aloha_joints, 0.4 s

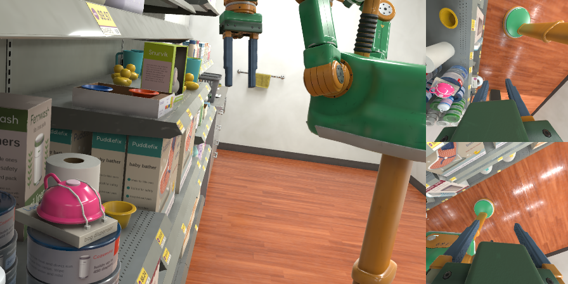R joints -6 145 37 79 -34 114 -155, 274 -234 475, 0 0 -100, 0 -100 0, 80. L joints 159 -15 111 104 8 80 71, 176 367 396, -24 15 -96, -64 -77 5, 38. Torso joints 945. Camera -296 1169 478, 53 -82 -23, -82 -56 13
[2.782, -0.264, 1.940, 1.813, 0.147, 1.398, 1.246, 0.48, -0.103, 2.538, 0.648, 1.376, -0.596, 1.998, -2.714, 1.00, 0.945]

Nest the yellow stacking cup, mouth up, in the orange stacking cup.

[2.665, -0.184, 2.038, 2.130, -0.016, 0.827, 0.945, 0.48, -0.102, 2.538, 0.648, 1.376, -0.596, 1.998, -2.713, 1.00, 0.945]
